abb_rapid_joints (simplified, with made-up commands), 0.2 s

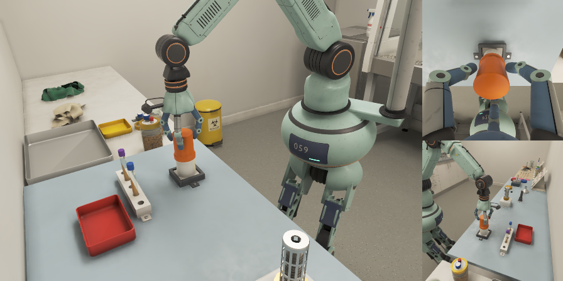R joints 24 27 96 4 50 114, 465 -203 133, 0 1 -100, -77 -64 0, 60, tips 0 -40 146, 33 15 146, -30 23 146. Torso joints 290. Base. Camera 1002 418 554, -64 -61 -47, -66 75 -5
MoveAbsJ [23.5,27.3,96.4,4.1,50.4,114.1], v10, fine, tool0;
g_MoveTo 60.1;
Set_thumb [0.0,-40.0,146.0];
Set_index [32.9,15.4,145.7];
Set_middle [-30.3,22.7,145.8];
Set_torso [289.8];
Set_base [0.0,0.0,0.0];

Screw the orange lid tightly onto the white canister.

MoveAbsJ [23.5,27.3,96.4,4.1,50.4,114.2], v10, fine, tool0;
g_MoveTo 86.5;
Set_thumb [0.0,-49.8,145.9];
Set_index [44.7,24.3,145.6];
Set_middle [-45.0,27.1,145.8];
Set_base [-0.2,0.0,0.0];
